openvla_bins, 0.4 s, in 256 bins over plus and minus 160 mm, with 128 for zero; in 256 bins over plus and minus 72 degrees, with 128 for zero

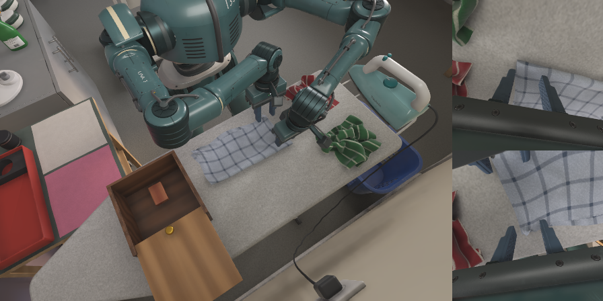R 124 -114 780, 11 56 82, -88 44 -18, 40. L 179 -36 739, -2 32 95, -86 47 -18, 41. Base. Camera 813, -6 -44 -90

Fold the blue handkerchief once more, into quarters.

130 130 133 127 128 127 94 129 131 133 128 128 130 95 128 128 128
